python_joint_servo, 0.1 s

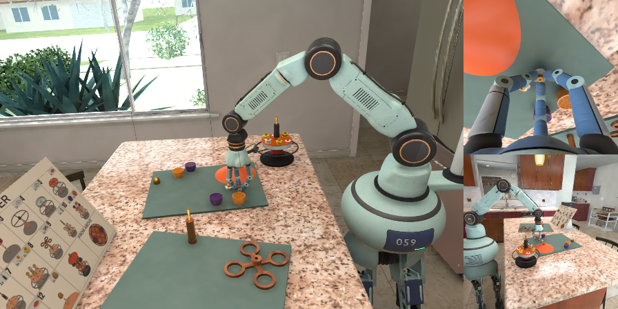R joints 104 42 92 8 47 -121, -144 -537 952, 0 0 -100, 98 20 0, 14, tips 0 -15 147, 13 7 148, -13 7 148. Torso joints 302. Base. Camera 962 -502 1590, -91 -4 -42, -2 100 -6
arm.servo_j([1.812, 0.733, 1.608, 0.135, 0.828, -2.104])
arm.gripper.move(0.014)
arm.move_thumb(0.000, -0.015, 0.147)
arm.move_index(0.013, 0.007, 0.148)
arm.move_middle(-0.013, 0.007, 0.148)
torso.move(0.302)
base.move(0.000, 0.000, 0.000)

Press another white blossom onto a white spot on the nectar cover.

arm.servo_j([1.818, 0.718, 1.617, 0.133, 0.835, -2.108])
arm.gripper.move(0.000)
arm.move_thumb(0.000, 0.002, 0.137)
arm.move_index(-0.009, -0.005, 0.133)
arm.move_middle(0.009, -0.006, 0.133)
